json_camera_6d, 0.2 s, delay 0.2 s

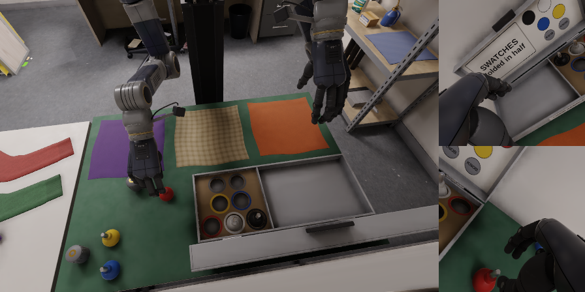R -164 101 583, 4 67 74, 15 73 -67, 33, tips 15 23 124, 24 71 125, 7 71 125, -10 40 66, -21 39 59. L 222 -111 523, 1 53 85, -14 -84 53, 96, tips 15 12 123, 21 -106 124, 4 -106 125, -13 -107 122, -28 -104 102. Base. Camera 638, -1 -54 -84
{"right": {"position": [-0.164, 0.101, 0.583], "rotation": [0.988, -0.138, 0.069, 0.148, 0.726, -0.672], "gripper": 0.033, "thumb": [0.015, 0.023, 0.124], "index": [0.024, 0.071, 0.125], "middle": [0.007, 0.071, 0.125], "ring": [-0.010, 0.040, 0.066], "little": [-0.021, 0.039, 0.059]}, "left": {"position": [0.222, -0.111, 0.523], "rotation": [-0.990, 0.123, -0.069, -0.141, -0.837, 0.529], "gripper": 0.096, "thumb": [0.015, 0.012, 0.123], "index": [0.021, -0.106, 0.124], "middle": [0.004, -0.106, 0.125], "ring": [-0.013, -0.107, 0.122], "little": [-0.028, -0.104, 0.102]}, "base": [0.000, 0.000, 0.000]}

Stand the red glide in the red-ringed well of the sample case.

{"right": {"position": [-0.165, 0.114, 0.602], "rotation": [0.989, -0.130, 0.065, 0.140, 0.728, -0.672], "gripper": 0.033, "thumb": [0.015, 0.023, 0.124], "index": [0.023, 0.071, 0.125], "middle": [0.007, 0.070, 0.125], "ring": [-0.010, 0.040, 0.066], "little": [-0.021, 0.039, 0.059]}, "left": {"position": [0.221, -0.111, 0.523], "rotation": [-0.990, 0.124, -0.068, -0.141, -0.837, 0.530], "gripper": 0.096, "thumb": [0.015, 0.012, 0.123], "index": [0.021, -0.106, 0.124], "middle": [0.004, -0.106, 0.125], "ring": [-0.013, -0.107, 0.122], "little": [-0.028, -0.104, 0.102]}, "base": [0.000, 0.000, 0.000]}
